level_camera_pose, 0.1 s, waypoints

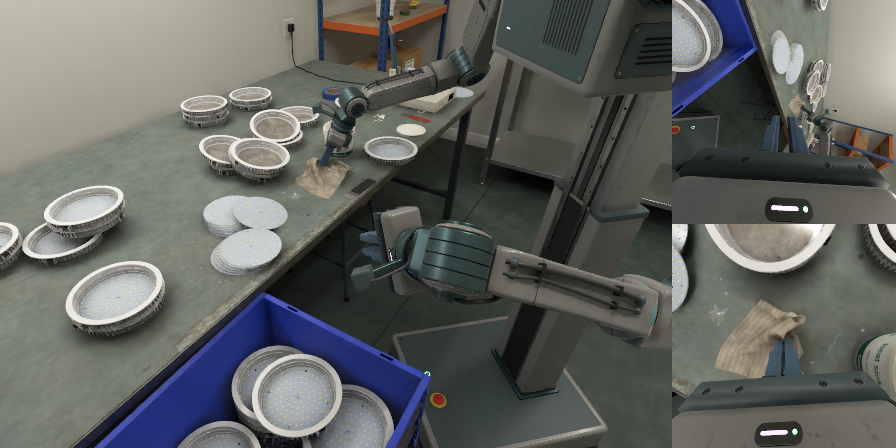R -42 606 1161, -43 90 3, 7 0 100, 2. L 51 409 504, -39 51 77, -20 -86 47, 12. Camera 1412, 0 59 81, 100 1 0
R489652540457590503507500600002 L513602376461551577480414547012

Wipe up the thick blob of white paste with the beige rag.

R490644542453588503507500600004
